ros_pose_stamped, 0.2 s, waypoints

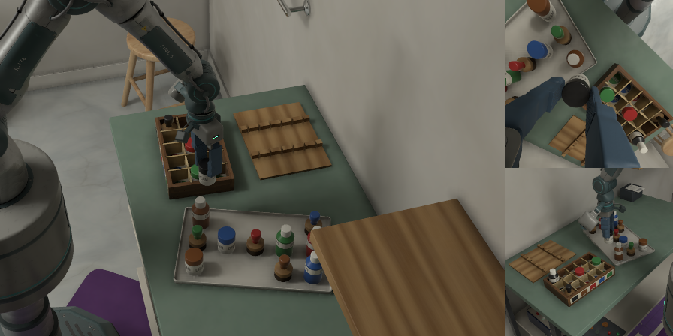R 492 -163 169, 0 -1 -100, -4 100 -1, 41. Base. Camera -155 -1238 1432, 42 56 -72, 82 -57 4
pose: {position: {x: 0.4917, y: -0.1633, z: 0.1694}, orientation: {x: 0.020, y: -1.000, z: 0.006, w: 0.002}}
gripper: {position: 0.0409}
base: {forward: 0.0000, left: 0.0000, turn_left: 0.000}

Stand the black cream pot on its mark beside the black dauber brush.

pose: {position: {x: 0.5130, y: -0.1090, z: 0.1631}, orientation: {x: 0.003, y: -1.000, z: 0.001, w: -0.001}}
gripper: {position: 0.0389}
